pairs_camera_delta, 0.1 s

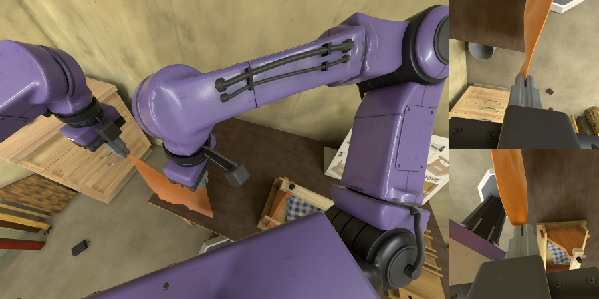R -55 71 343, 0 57 82, 37 -76 53, 2. L -274 6 399, 0 58 82, -37 76 -53, 2. Base. Head -17 55. Camera 711, 0 -58 -82

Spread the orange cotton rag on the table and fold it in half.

R: position x=+0 y=+0 z=+0 grip=+2 | L: position x=+0 y=+0 z=+0 grip=-2 | base forward=+0 left=+0 turn_left=+0.0 | head pan=+0.1 tilt=+0.0
